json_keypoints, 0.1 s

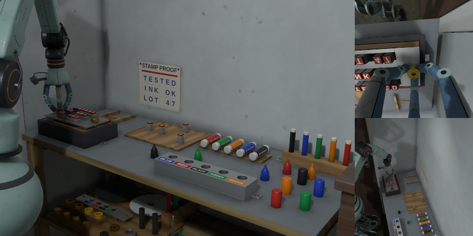R 307 323 83, 0 0 -100, 40 92 0, 21, tips 0 -19 146, 16 9 146, -16 11 146. Base. Camera -410 -1071 517, 65 70 -29, 74 -68 1
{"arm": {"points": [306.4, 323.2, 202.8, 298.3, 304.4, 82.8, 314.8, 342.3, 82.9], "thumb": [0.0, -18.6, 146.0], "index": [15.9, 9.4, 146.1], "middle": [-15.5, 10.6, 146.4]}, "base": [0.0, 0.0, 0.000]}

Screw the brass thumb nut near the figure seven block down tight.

{"arm": {"points": [306.1, 322.2, 202.9, 295.7, 313.5, 82.8, 316.8, 331.1, 82.9], "thumb": [0.0, -17.6, 145.5], "index": [14.4, 8.4, 145.2], "middle": [-14.0, 8.7, 145.4]}}
